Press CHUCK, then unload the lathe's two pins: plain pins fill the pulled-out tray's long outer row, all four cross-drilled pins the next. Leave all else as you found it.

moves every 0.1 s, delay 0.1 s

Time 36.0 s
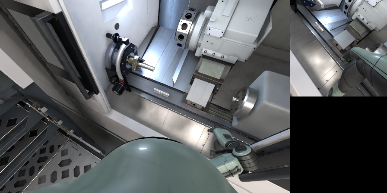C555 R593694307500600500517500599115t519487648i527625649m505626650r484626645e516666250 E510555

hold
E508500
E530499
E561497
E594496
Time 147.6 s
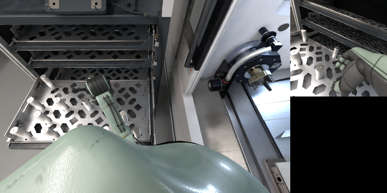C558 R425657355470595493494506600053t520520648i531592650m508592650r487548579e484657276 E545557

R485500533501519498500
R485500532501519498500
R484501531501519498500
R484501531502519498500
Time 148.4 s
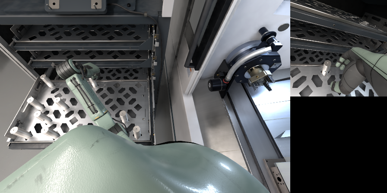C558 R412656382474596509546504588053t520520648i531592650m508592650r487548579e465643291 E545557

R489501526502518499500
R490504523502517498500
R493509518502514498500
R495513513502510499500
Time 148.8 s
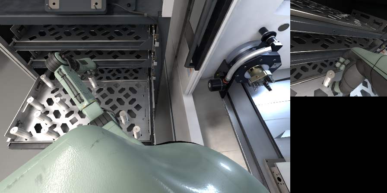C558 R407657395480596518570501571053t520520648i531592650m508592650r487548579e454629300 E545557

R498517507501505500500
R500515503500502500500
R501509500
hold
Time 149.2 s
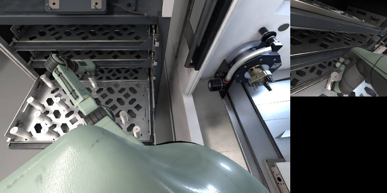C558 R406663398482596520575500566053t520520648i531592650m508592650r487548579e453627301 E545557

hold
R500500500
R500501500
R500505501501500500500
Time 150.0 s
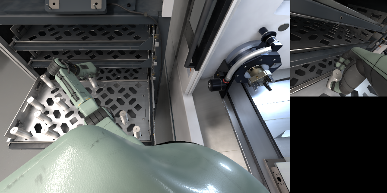C558 R406670398483596521576499565053t520520648i531592650m508592650r487548579e453628300 E545557

R500514500t500509500i500492500m500491500
R500509500t499511500i500490500m500489500
R500505500t499510500i500489500m500489500
Rt500509500i500490500m500495500
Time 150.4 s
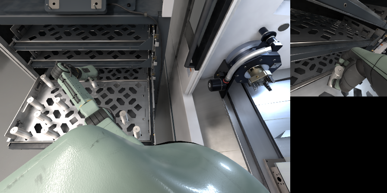C558 R406675398483596522576499565034t520530648i531583650m508582650r487548579e453628299 E545557

Rt501504499i499500500m500497499
Rt502515495i499497498m499493496r500500497
Rt503525492i498491497m499488495r500500496
Rt502522493i499491497m499489495
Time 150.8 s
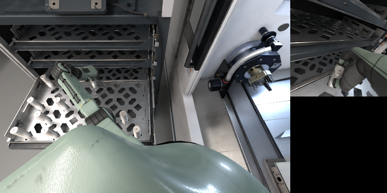C558 R406675398482596522576499565030t520532648i530581649m508581650r487549577e453629299 E545557

R501500500t502523493i499490497m500488495r500500497
Rm500487495r500500497
Rt502523493r500500497
Rt502519495i499493499m499490497r500501497
Rt501515496i499495499m499492497r500501497
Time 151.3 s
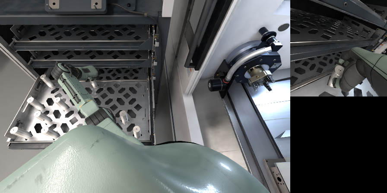C558 R406675398482596522576499565030t520532648i531580649m508581649r487549573e453629299 E545557

R501500500r500501497
Rt501517495i499493498m500490497r500501497
Rt502520494i499492497m500489496
Rt502523493i499490497m500488496r500501498
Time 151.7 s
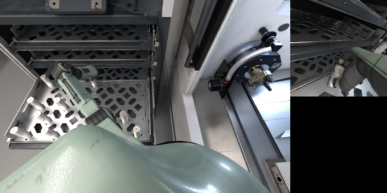C558 R406675398482596522576499565030t520532648i531581649m508581649r487550569e453629299 E545557

Rt502524493r499502499
hold
R501498500
R501496500
R501492500t502521494i498492498m499489496
R501488500t502523493i498491498m499488496
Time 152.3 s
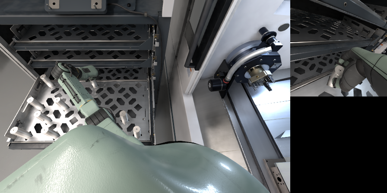C558 R406675398483596521576499565030t520532648i531581649m508581650r486552568e454629299 E545557

R500476500i498490498
R500463499t502525492i499487497m500485495
R499455494501498501500
R497460489501496500500
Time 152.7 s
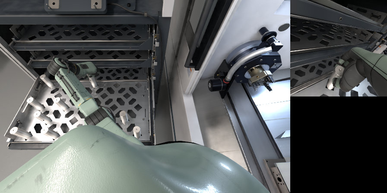C558 R406663397482596522575499566029t519532648i531580649m508581650r486552568e453628299 E545557

R492472479501493499500
R488484468501489499500
R485491458502485498500
R485493452503483498500t503526492m500485494
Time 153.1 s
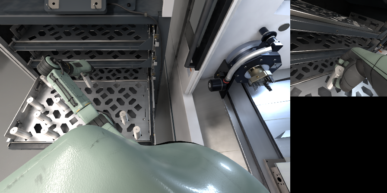C558 R402656387480596521566497575029t519532648i531580649m508581650r486552568e454632294 E545557

R485494449503482499500
R487494450502482499500
R488495450502482499500
R488496449503482499500
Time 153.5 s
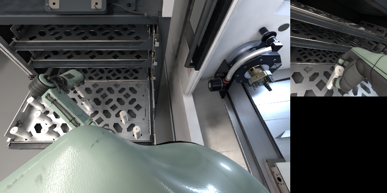C558 R396655365477596519543493590029t519532648i531580649m508581650r486552568e458644280 E545557

R489497449503482499500
R490496449503482499500
R491497451502483499500
R492498455502484499500
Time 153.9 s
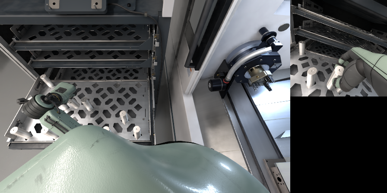C558 R391655343474595517518487598029t519532648i531580649m508581650r486552568e465653268 E545557

R493504463502487500500t504527492m499485494
R495511472501490500500
R498514484501493500500
R500513493
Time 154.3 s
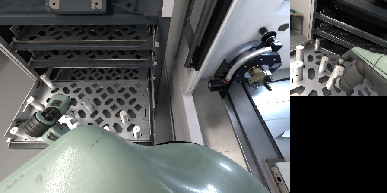C558 R388660329473595515500485599029t520532648i531580650m508580650r486552568e472658259 E545557

R500508498
hold
hold
hold
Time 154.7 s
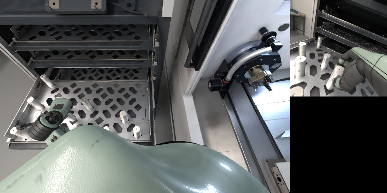C558 R388664328472595514498484599029t520532648i531580650m508580650r486552568e475660257 E545557

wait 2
R501496499
hold
R501495498
hold
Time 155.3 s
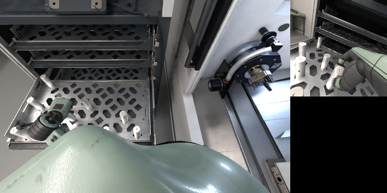C558 R388664328472595514498485599029t520532648i531580650m508580650r486552568e475660257 E545557

hold
hold
R501497500
R502499500
R502501499
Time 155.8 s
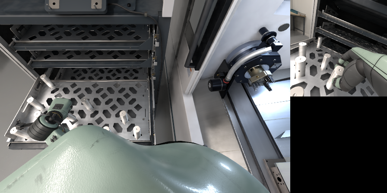C558 R388664328472595514498484599029t520532648i531580650m508580650r486552568e475660257 E545557

R502501498
R502499496
R501499494
R501499494
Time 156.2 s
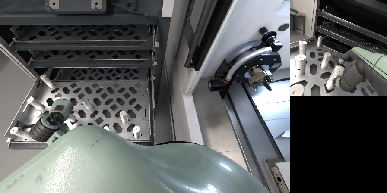C558 R388666326472595514498485599029t520532648i531580650m508580650r486552568e476660256 E545557

R501499494
R501499495
R501500497
R501501499
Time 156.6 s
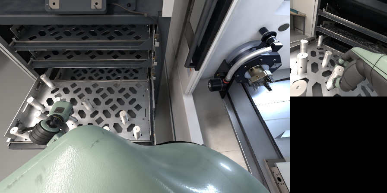C558 R388667325472595514498484599029t520532648i531580650m508580650r486552568e477661255 E545557

R501501501499500500500
R501501503498500500500
R501500504497500500500
R501500503497500500500
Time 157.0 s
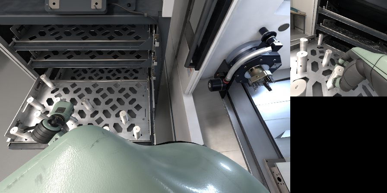C558 R388669326472595512498487599029t520532648i531580650m508580650r486552568e477661255 E545557

R501500503498500500500
R500500503498500500500
R500500503498500500500
R501500503498500500500
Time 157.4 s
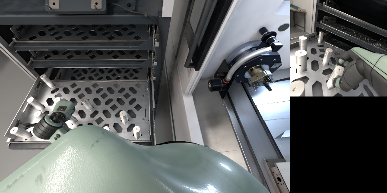C558 R388671327473596508498491600029t520532648i531580650m508580650r486552568e476660257 E545557

R501501503498500500500
R501500502498500500500
R501500502498500500500
R500501502498500500500
